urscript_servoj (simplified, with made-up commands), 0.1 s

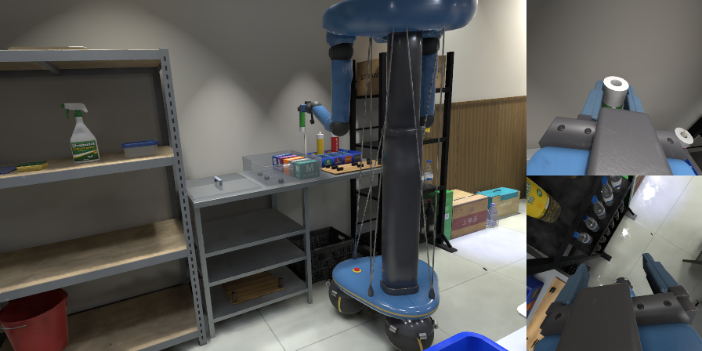R joints 30 1 128 0 -103 0, 433 -419 1055, 37 -21 -91, -50 -87 0, 94. L joints 10 -1 117 -1 -28 -3, 625 312 1182, 98 18 -4, 18 -98 -6, 38. Torso joints 788. Base. Camera -1512 728 1234, 97 -5 -22, -7 -99 -7
right: servoj([0.5233, 0.0102, 2.2268, 0.0005, -1.8000, -0.0021])
right: rq_move(0)
left: servoj([0.1721, -0.0245, 2.0389, -0.0141, -0.4840, -0.0446])
left: rq_move(153)
set_torso([0.788])
set_base([0.000, 0.000, 0.0000])

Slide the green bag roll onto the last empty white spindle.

right: servoj([0.5243, 0.0086, 2.2296, 0.0014, -1.8005, -0.0028])
left: servoj([0.1459, -0.0038, 1.9685, -0.0156, -0.3945, 0.0098])
left: rq_move(162)
set_base([0.000, 0.000, 0.0002])
